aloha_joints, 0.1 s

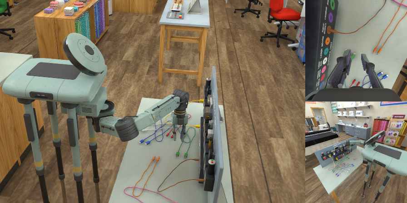R joints 60 115 -74 109 112 -101 129, 661 -26 167, 4 -14 -99, -97 -25 0, 29. Torso joints 582. Base. Camera 672 -1475 1259, -10 85 -52, 99 13 3
[1.045, 2.000, -1.299, 1.904, 1.954, -1.756, 2.250, 0.24, 0.582, 0.000, 0.000, 0.000]

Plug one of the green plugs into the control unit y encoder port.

[0.940, 1.963, -1.416, 1.938, 1.918, -1.681, 2.583, 0.24, 0.581, 0.000, 0.000, 0.000]
